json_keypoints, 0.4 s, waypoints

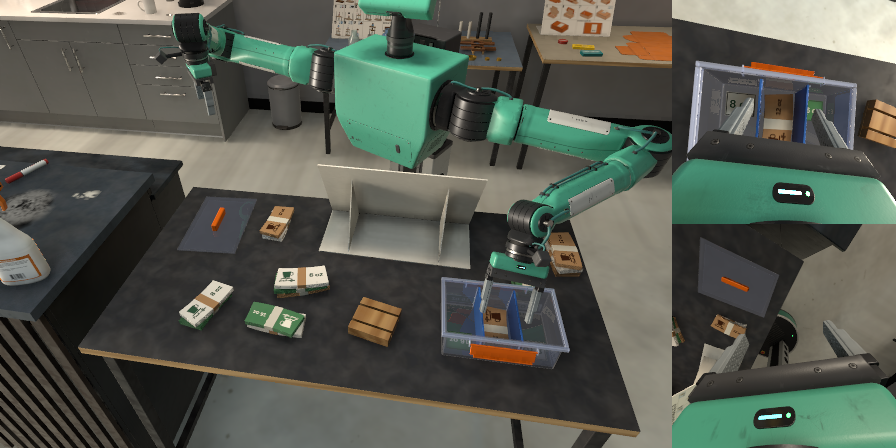R 423 -416 324, 0 -1 -100, -39 -92 1, 110. L 415 547 107, 52 16 -84, 43 -90 10, 86. Base. Camera 1127 690 893, -58 -51 -64, -64 77 -2
{"right": {"points": [423.5, -414.5, 444.4, 448.8, -356.0, 323.7, 397.9, -475.6, 325.1]}, "left": {"points": [352.9, 527.6, 208.1, 437.7, 499.3, 112.2, 392.1, 594.1, 102.1]}, "base": [0.0, 0.0, 0.000]}

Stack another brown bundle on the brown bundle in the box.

{"right": {"points": [422.8, -414.9, 444.6, 448.2, -356.3, 323.9, 397.3, -475.9, 325.2]}, "left": {"points": [292.9, 545.8, 251.5, 358.6, 512.1, 143.2, 308.0, 604.7, 135.3]}, "base": [0.1, -0.1, 0.000]}
